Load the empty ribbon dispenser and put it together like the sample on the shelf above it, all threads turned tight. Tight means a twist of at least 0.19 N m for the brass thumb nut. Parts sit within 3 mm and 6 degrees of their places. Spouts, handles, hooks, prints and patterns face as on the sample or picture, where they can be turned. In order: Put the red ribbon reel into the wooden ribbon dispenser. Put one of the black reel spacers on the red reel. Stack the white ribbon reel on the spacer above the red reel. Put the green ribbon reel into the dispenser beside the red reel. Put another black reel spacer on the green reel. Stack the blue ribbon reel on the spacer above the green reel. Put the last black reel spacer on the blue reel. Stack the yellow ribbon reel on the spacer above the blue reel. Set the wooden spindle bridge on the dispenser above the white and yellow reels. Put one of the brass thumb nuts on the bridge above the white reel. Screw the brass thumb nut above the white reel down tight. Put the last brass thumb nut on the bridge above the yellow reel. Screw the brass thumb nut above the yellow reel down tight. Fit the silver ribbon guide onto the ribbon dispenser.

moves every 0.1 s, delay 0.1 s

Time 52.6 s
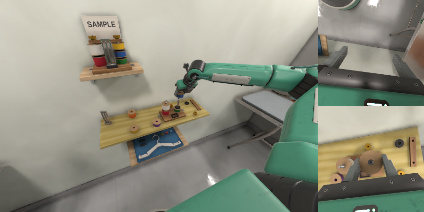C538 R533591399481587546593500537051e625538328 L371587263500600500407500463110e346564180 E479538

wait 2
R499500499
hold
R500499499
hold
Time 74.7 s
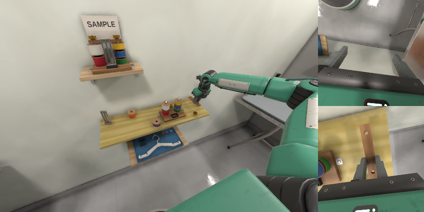C538 R566614410491597521591499542022e629548326 L371587263500600500407500463110e346564180 E479538

R486483493498482498500e494491504
R485482493498481499500
R485482494499481499500
R485484494499482499500
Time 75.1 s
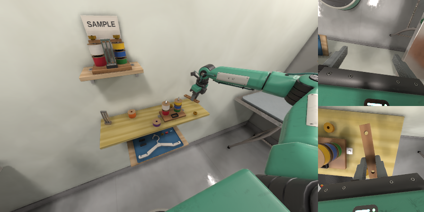C538 R560608408488598516578499563022e627545327 L371586263500600500407500463110e346564180 E479538

R484484493499482500500
R484483493498482500500
R484484493499482500500
R484484493499482500500
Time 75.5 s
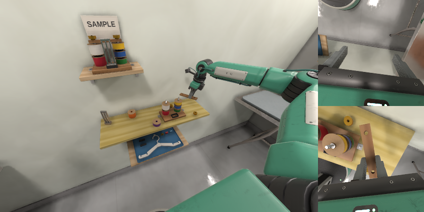C538 R554601406486598511558500581022e625543329 L371586263500600500407500463110e346564180 E479538

R483485492499482500500
R483485493499482501500
R483486493499482501500
R483486493500482502500e490491506
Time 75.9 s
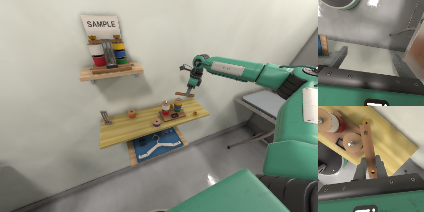C538 R545594403483598504531501595022e620541333 L371586263500600500407500463110e346564180 E479538

R482486492500481502500e490492506
R481487492500481502500
R481489492500482502500
R481490492500482502500
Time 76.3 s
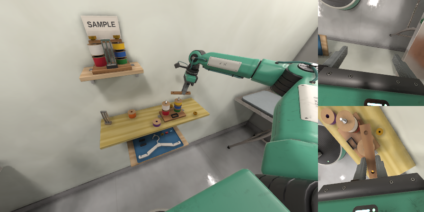C538 R537589400479598499503502600022e616538335 L371587263500600500407500463110e346564180 E479538

R481493492500482502500
R481497492500483503500
R483504493501483503500
R487509494501484503500
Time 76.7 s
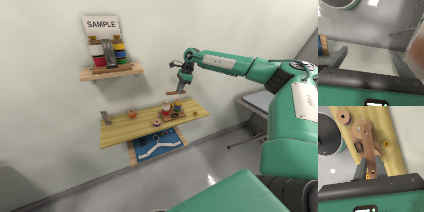C538 R529588397477597494480501598022e613538338 L371587263500600500407500463110e346564180 E479538

R493511496500487503500
R497508498500491502500
R499504498
hold
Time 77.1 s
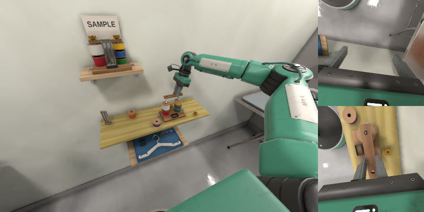C538 R526592395476597490463500593022e611541339 L371587263500600500407500463110e346564180 E479538

R501499499
hold
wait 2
R500501497
R499503496500499500500
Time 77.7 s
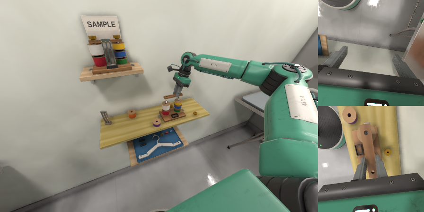C538 R526593395476597490464500593022e611541339 L371587263500600500407500463110e346564180 E479538

R499504497
R500504498
R500504498e499498500
R501503499
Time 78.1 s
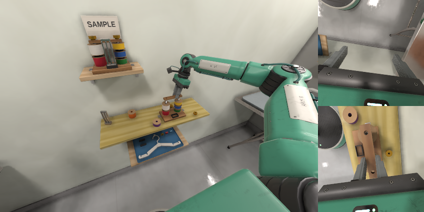C538 R526594395476597490463500593022e611542339 L371587263500600500407500463110e346564180 E479538

R501503499
R501505499
R500507499
R500509500
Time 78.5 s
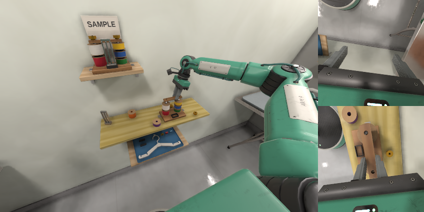C538 R526597395476597490463500593022e611542340 L371587263500600500407500463110e346564180 E479538

R501510499
R501509499
R501505499
hold
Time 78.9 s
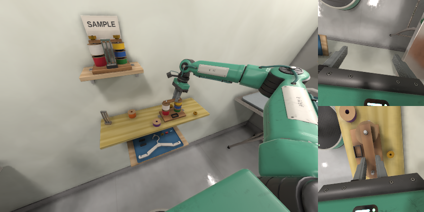C538 R526601395476597490463500593022e611543340 L371587263500600500407500463110e346564180 E479538

hold
R500500499500500500516
hold
hold
